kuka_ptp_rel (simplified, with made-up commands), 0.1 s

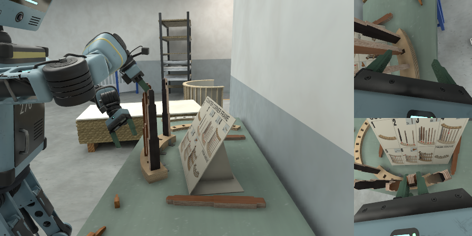R joints 102 22 -74 101 -119 93 68, 533 -50 326, 57 7 -82, 11 -99 0, 18. L joints 68 37 -75 118 -126 56 -49, 424 14 123, 31 -60 -74, -68 40 -61, 100. Torso joints 506. Base. Camera 488 -927 471, 16 95 -27, 98 -17 -2

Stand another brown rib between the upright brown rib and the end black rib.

R: PTP_REL {A1 -0.10, A2 0.13, A3 -0.02, A4 0.56, A5 -0.05, A6 0.16, A7 0.38}
R: GRIP(0.6)
